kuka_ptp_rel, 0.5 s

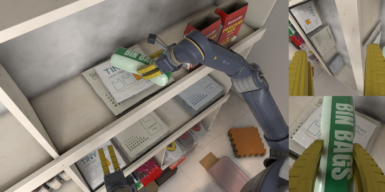R joints 134 5 -80 48 -131 117 -2, 684 -14 693, 67 9 -74, 13 -99 0, 51. L joints 110 49 -41 90 145 -136 -23, 558 343 618, 63 -39 -67, 57 -35 74, 110. Camera 343 465 1352, 34 -46 -82, -80 -60 1

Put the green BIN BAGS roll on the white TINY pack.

R: PTP_REL {A1 -2.98, A2 -3.14, A3 -0.98, A4 -8.26, A5 0.68, A6 -3.36, A7 -3.84}
R: GRIP(48.4)
L: PTP_REL {A1 -0.04, A2 -0.01, A3 0.02, A4 -0.05, A5 -0.04, A6 0.00, A7 -0.05}
